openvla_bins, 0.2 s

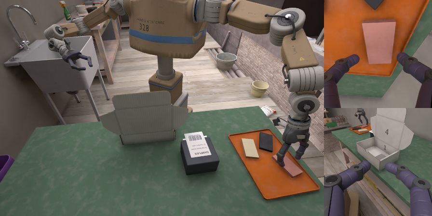R -374 -206 816, 79 54 -29, -59 56 -58, 22, tips 0 -20 146, 0 19 147. L 475 191 609, 15 90 41, 94 -27 23, 59, tips 0 38 146, 0 -38 147. Base. Camera 615, -5 -75 -66

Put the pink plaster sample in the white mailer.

128 128 128 128 128 128 44 128 128 128 128 128 128 128 130 130 128 128 128 121 128 128 128 128 128 128 128 128 128
